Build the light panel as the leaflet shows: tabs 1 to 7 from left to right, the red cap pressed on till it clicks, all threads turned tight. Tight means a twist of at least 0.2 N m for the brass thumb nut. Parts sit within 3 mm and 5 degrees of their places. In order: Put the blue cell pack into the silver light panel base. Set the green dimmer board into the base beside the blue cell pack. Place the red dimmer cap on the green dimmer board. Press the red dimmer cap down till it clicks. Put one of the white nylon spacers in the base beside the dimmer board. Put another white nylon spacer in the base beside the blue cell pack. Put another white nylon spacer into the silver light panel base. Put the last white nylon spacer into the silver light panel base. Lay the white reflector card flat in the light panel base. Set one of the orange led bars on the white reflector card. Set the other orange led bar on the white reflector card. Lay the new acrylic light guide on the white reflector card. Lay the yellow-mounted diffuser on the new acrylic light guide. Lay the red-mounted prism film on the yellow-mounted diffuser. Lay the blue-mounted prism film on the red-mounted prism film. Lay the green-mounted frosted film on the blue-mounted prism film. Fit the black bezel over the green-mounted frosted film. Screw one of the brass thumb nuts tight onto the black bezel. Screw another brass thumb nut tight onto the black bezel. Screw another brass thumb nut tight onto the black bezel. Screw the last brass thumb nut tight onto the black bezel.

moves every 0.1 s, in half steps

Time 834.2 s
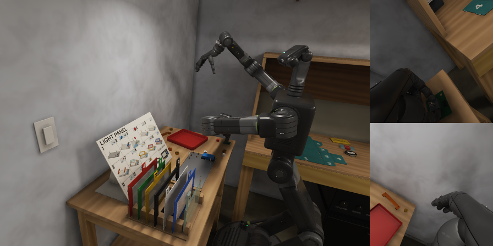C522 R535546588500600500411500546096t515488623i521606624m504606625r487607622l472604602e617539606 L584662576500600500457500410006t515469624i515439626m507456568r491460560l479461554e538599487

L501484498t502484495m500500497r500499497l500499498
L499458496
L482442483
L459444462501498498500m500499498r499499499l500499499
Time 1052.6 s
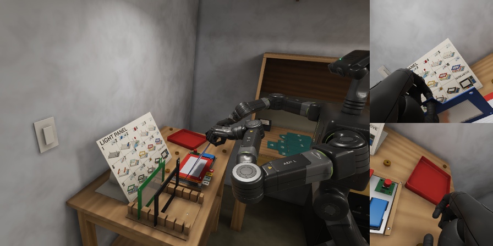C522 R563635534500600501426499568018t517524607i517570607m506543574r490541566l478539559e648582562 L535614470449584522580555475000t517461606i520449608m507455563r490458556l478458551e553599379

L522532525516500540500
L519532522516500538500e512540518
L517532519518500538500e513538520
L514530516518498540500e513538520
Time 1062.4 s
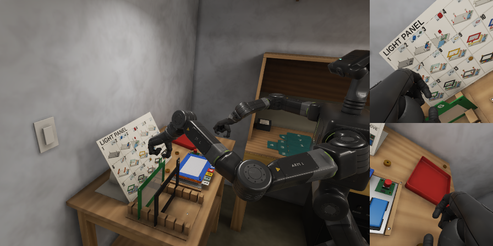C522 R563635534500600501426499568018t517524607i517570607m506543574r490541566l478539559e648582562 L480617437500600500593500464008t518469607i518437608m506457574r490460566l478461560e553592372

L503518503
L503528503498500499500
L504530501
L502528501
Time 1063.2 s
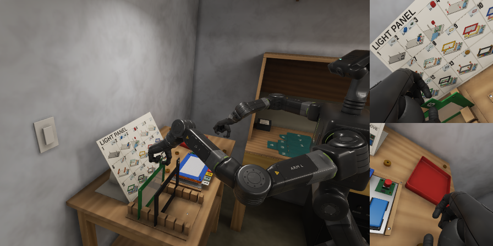C522 R563635534500600501426499568018t517524607i517570607m506543574r490541566l478539559e648582562 L480626438500600500593499464008t518469607i518437608m506456574r490460566l478461560e554596372

hold
Lt500495500i501505500
hold
Li501505500
Lt500498500i500505500
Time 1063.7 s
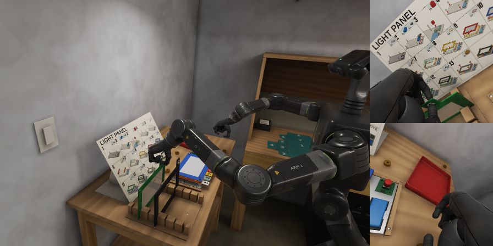C522 R563635534500600501426499568018t517524607i517570607m506543574r490541566l478539559e648582562 L480626438501600499593499464001t518465607i519442608m506456574r490460566l478461560e554596372

Li500505500
Lt500504500i500505500
Lt500502500
Lt501496498i501504498m500500499l500500499
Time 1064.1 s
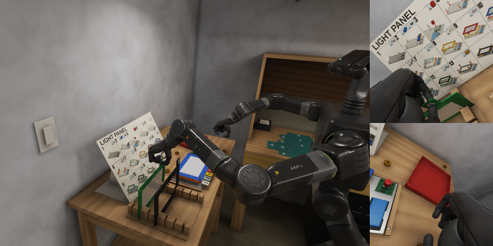C522 R563635534500600501426499568018t517524607i517570607m506543574r490541566l478539559e648582562 L480626438501600499593499464000t518467607i519447608m506456574r490460566l478461560e554596372

Lt501488494i502509494m500500497r500500497l501500497
Lt502483490i503514490
Lt502484490i503513491m500500497r500500497l501499497
Lt502483491m500500497r500500497l501499497
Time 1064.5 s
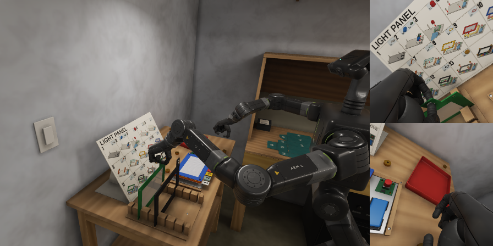C522 R563635534500600501426499568018t517524607i517570607m506543574r490541566l478539559e648582562 L480626438501600499593499464000t518463605i520449606m506455572r490460563l479461557e554596371

Li503514491m500500497r500500497
Lm500500497r500500497l500500498
Lt502484490i503514490m500500497r500500497l500500498
L504494501
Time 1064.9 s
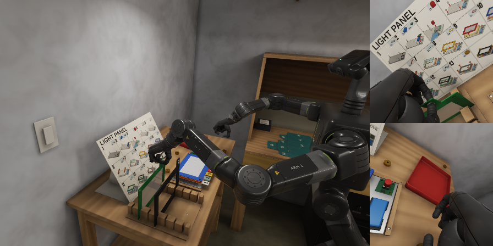C522 R563635534500600501426499568018t517524607i517570607m506543574r490541566l478539559e648582562 L480626438500600500593499464000t518462606i520449607m506454569r491460559l479460554e554596371

L504472501m500500497r500499498l500499498e496484501
L504444501501500502500e493474502
L505414504503502505500e491462504
L511410511504502509500i503514489m500500498r499499499l500499499
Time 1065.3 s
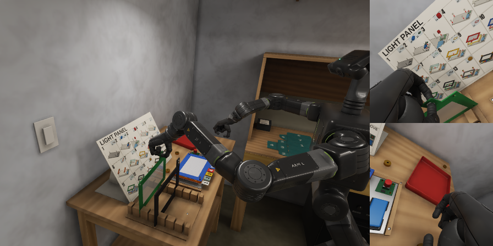C522 R563635534500600501426499568018t517524607i517570607m506543574r490541566l478539559e648582562 L480616438499600501593502463000t518462606i520449607m506454566r491459557l479459552e553592371

L523432544504498514500
L538460581507494519500
L549482609507492519500m500501498r500498499
L551492614507492519500
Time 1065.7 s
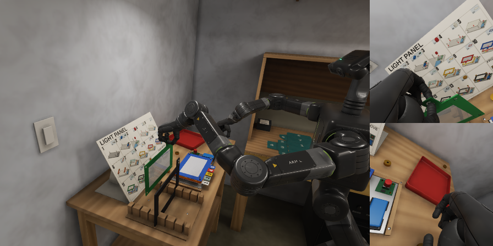C522 R563635534500600501426499568018t517524607i517570607m506543574r490541566l478539559e648582562 L487608454487599505593514467000t517462606i520449607m506454564r490458556l478458551e552591376

L553494614507492521500
L554498611508490523500
L560500606511490528500e501518565
L564508597512492532500
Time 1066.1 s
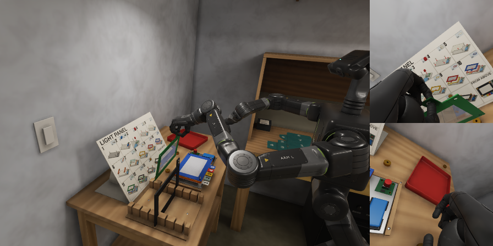C522 R563635534500600501426500568018t517524607i517570607m506543574r490541566l478539559e648582562 L496608475470595510591531474000t517462606i519449607m506455563r490457556l478458551e551594389

L565516578513494537500
L564522559515494537500
L559524541514494539500
L558526531514496539500
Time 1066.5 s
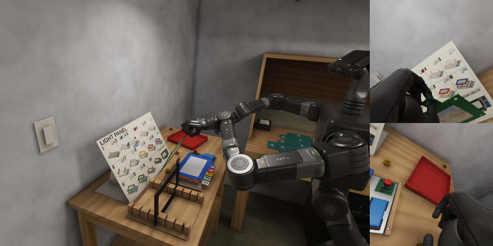C522 R563635534500600500426499568018t517524607i517570607m506543574r490541566l478539559e648582562 L508613487447583516581555482000t517462606i519449607m506455563r490457556l478458551e554602396

L557528520513496541500e518542511
L554530513513498541500
L554532509512498541500
L552534506512498539500
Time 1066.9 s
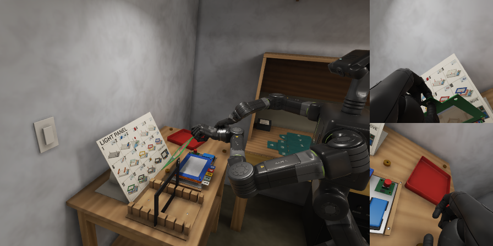C522 R563635534500600500426499568018t517524607i517570607m506543574r490541566l478539559e648582562 L517618490427565522564576488000t517462606i519449607m506455563r490457556l478458551e557611398

L551532502512496539500
L548532499513496541500e522538512
L551534497513498541500e521536514
L549536497513498541500e522536517
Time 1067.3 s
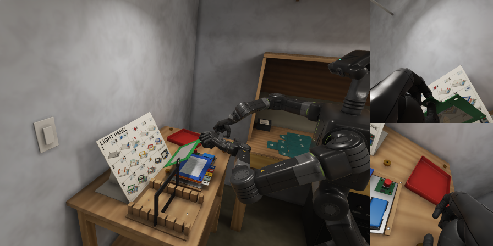C522 R563635534500600500426500568018t517524607i517570607m506543574r490541566l478539559e648582562 L527624490412541525542591497000t517462606i519449607m506455563r490457556l478458551e562619400

L549536497512498541500e528536520
L547534496512498541500
L547534496512498541500e540548521
L547536496513498541500e553560519
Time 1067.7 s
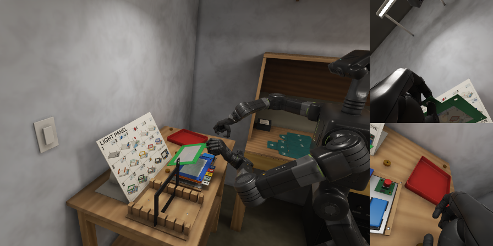C522 R563635534500600500426500568018t517524607i517570607m506543574r490541566l478539559e648582562 L535630490405514526516599505000t517462606i519449607m506455563r490457556l478458551e568626404

L547536496513498541500e561564519
L547534496512498541500e563556522
L543532495511498536500e558546524
L537526496510498532500e549536524
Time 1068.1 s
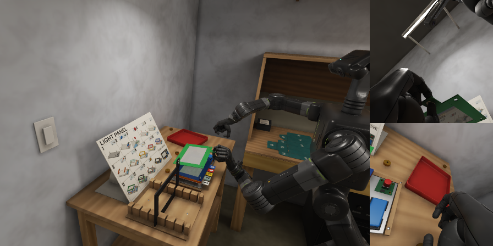C522 R563635534500600500426499568018t517524607i517570607m506543574r490541566l478539559e648582562 L544636490404487525490599513000t517462606i519449607m506455563r490457556l478458551e579638407

L521514498e531520517
L507504498502500507500
L501498498501500502500
hold
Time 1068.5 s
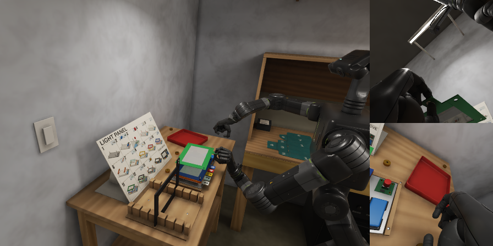C522 R563635534500600500426499568018t517524607i517570607m506543574r490541566l478539559e648582562 L545638490405481524485598515000t517462606i519449607m506455563r490457556l478458551e583640410

hold
hold
L499510496498504493500e506510487
L497524495494508486500e513518475
L497534495493510481500e512518470
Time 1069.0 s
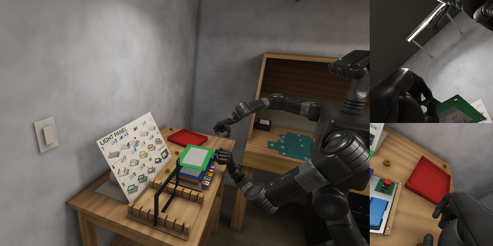C522 R563635534500600500426500568018t517524607i517570607m506543574r490541566l478539559e648582562 L545640490405485527489598514000t517462606i519449607m506455563r490457556l478458551e585642407

L499530496492510483500
L499520496495506488500
Lt503484491i503515488m500500499
hold
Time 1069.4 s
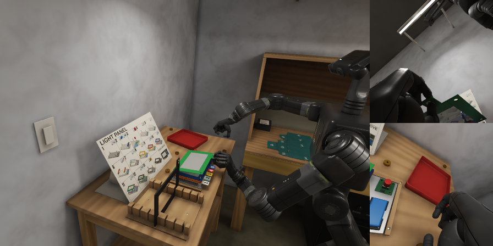C522 R563635534500600500426499568018t517524607i517570607m506543574r490541566l478539559e648582562 L545645490405495532498599511000t517462606i519449607m506455563r490457556l478458551e585643404

L501498498
hold
L501498498
hold
L501502498
L501508498501502502500
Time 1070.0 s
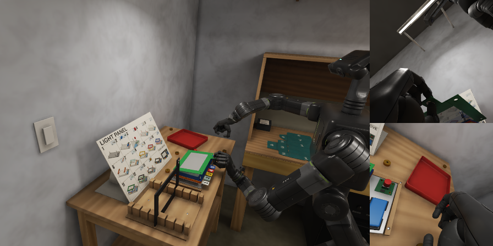C522 R563635534500600500426499568018t517524607i517570607m506543574r490541566l478539559e648582562 L545646490405494532498599511000t517462606i520449607m506455562r490457556l478458551e585643404

L501514498503502503500
L501516498
L501516498501500502500
L501514496501498504500
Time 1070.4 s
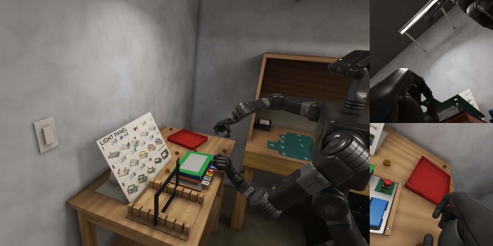C522 R563635534500600500426499568018t517524607i517570607m506543574r490541566l478539559e648582562 L545649490406492532496599512000t517462606i520449607m506455562r490457556l478458551e587644406

L503514497500500500500
L502514499500500494500
L501512498497500487500
L501510498494500484500
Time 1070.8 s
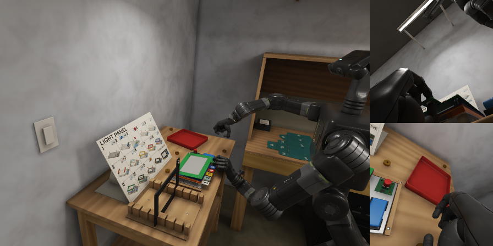C522 R563635534500600500426499568018t517524607i517570607m506543574r490541566l478539559e648582562 L545652490405497532501599511000t517462606i520449607m506455562r490457556l478458551e588645407

L501508498493500479500
L499508498492500477500
L499506496493500479500
L499508496494500484500
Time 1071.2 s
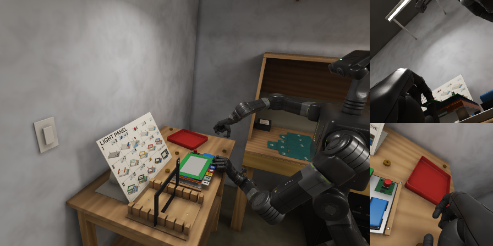C522 R563635534500600500426499568018t517524607i517570607m506543574r490541566l478539559e648582562 L545654490406511532514599506000t517462606i520449607m506455562r490457556l478458551e588645403

L501508498497500489500
hold
hold
L501500498
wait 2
Lt502491495i502508494
Lt500500499i500501500
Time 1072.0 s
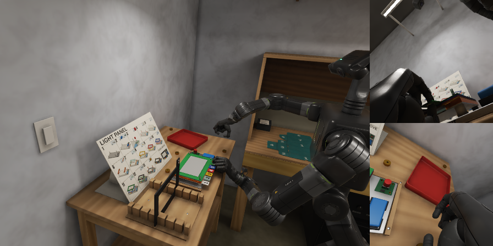C522 R563635534500600500426499568018t517524607i517570607m506543574r490541566l478539559e648582562 L545655490406515532517598505000t517463607i519449607m506455562r490457556l478458551e588646402

Lt500501500i500499500
Lt500502500i500499500
Lt500502500i500498500
Lt500504500i500497500
L501500498t500509500i499490500m500501504r500501502l500501501
Lt501510500m500502507r500502506l500502505
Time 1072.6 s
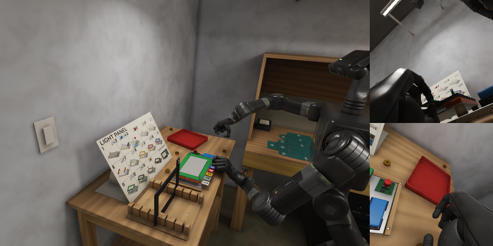C522 R563635534500600500426499568018t517524607i517570607m506543574r490541566l478539559e648582562 L545655490406516532518598505002t517466606i519444607m506455563r490457556l478459551e588646402

Lt501509500i499494500m500501508r500501505l500501504
Lt501506500m500500507r500501503
L507500496499500498500m500500503r500500502l501501503
L519500491493500494500m500500503r500500502
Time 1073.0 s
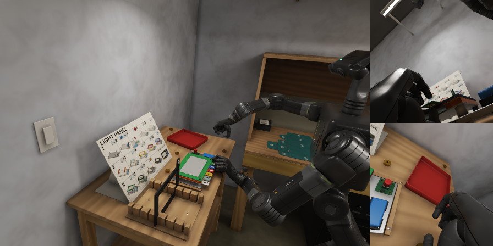C522 R563635534500600500426499568018t517524607i517570607m506543574r490541566l478539559e648582562 L545655490406516532518598505010t518472606i518438608m506456571r490459561l478460556e588646401

L531498486489500489500t500503501m500500503r500500502l501501503
L538498484487502486500m500500502r500500502
L531486486491502489500t499502500m500500501r500500502
L517464490t499501500l500500501
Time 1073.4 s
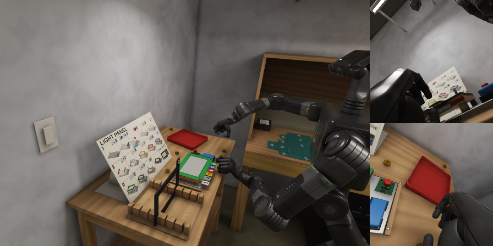C522 R563635534500600500426499568018t517524607i517570607m506543574r490541566l478539559e648583562 L551655487409526531527596497012t518474606i518438608m506456574r490459564l479461559e589647396

L503438497t500498500r500501501e479488492
L499422498t500495499r500501501e474482495
L501420498t500495500e476484497
L501428498e482488497
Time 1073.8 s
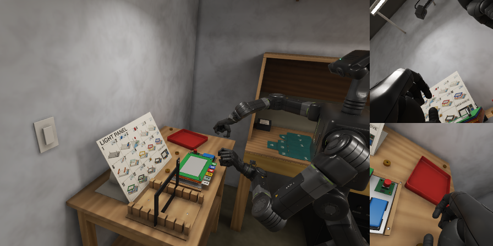C522 R563635534500600500426499568018t517524607i517570607m506543574r490541566l478539559e648582562 L551644487409527531527596497009t518471606i518438608m506456574r490460566l479461560e585644394

L501446498e487492501
hold
hold
hold
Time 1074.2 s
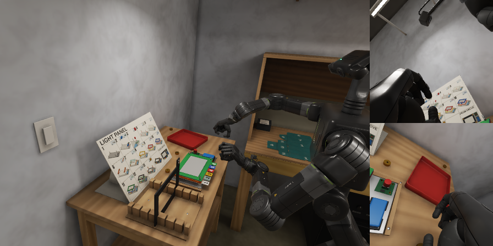C522 R563635534500600500426499568018t517524607i517570607m506543574r490541566l478539559e648582562 L551636487409527531527596497007t518469606i518438608m506456574r490460566l479461560e583643394

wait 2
Lt500503505i499497505m500500504r500500501
Lt500514515i498483516m499496521r500502511l501501504
Lt500528518i500468517m497475542r498488541l501499526
Lt499536512i502466510m498452544r497461554l497476546
